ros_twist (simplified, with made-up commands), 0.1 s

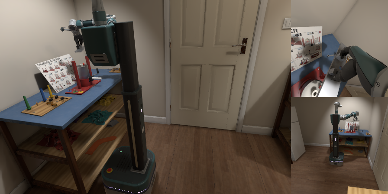R 587 -460 1115, 0 -1 -100, 42 -91 0, 73, tips 14 3 125, 23 91 125, 6 91 125, -10 42 56, -22 42 51. Base. Camera -514 967 1349, 29 -86 -43, -96 -29 -7

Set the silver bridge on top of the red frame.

twist: {linear: {x: -0.066, y: 0.202, z: -0.037}, angular: {x: -0.01, y: 0.00, z: -0.94}}
gripper: {position: 0.059}
thumb: {thumb_x: 0.000, thumb_y: 0.000, thumb_z: 0.000}
index: {index_x: 0.000, index_y: 0.000, index_z: 0.000}
middle: {middle_x: 0.000, middle_y: 0.000, middle_z: 0.000}
ring: {ring_x: 0.000, ring_y: 0.000, ring_z: 0.000}
little: {little_x: 0.000, little_y: 0.000, little_z: 0.000}
cmd_vel: {linear: {x: 0.000, y: 0.000}, angular: {z: 0.00}}
